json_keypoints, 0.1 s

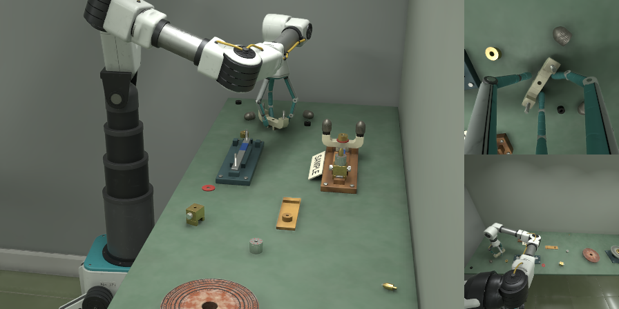R 468 34 24, -1 0 -100, 72 69 0, 50, tips 0 -32 200, 27 16 199, -27 16 200. Base. Camera 481 -2004 795, -6 91 -40, 100 7 -1
{"arm": {"points": [468.8, 34.2, 143.8, 442.8, 10.2, 24.0, 493.3, 58.3, 23.7], "thumb": [0.0, -31.6, 199.8], "index": [27.2, 15.7, 199.3], "middle": [-26.6, 15.5, 199.7]}, "base": [0.0, 0.0, 0.000]}

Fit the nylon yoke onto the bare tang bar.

{"arm": {"points": [468.7, 34.1, 143.8, 449.1, 16.2, 23.9, 486.7, 52.1, 23.7], "thumb": [0.0, -20.9, 199.8], "index": [18.6, 10.7, 199.3], "middle": [-17.9, 9.9, 199.7]}}
